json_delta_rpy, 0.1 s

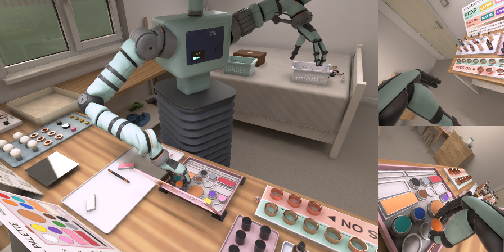R 349 -308 44, 0 0 -100, 75 66 0, 22, tips 13 23 104, 20 57 105, 6 57 105. L 418 177 411, 0 0 -100, -100 0 0, 81, tips 13 10 103, 18 -89 104, 3 -90 105. Base. Camera 863 -554 642, -73 43 -53, 53 85 -4

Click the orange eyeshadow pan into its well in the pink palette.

{"right": {"grip": 0.08}}
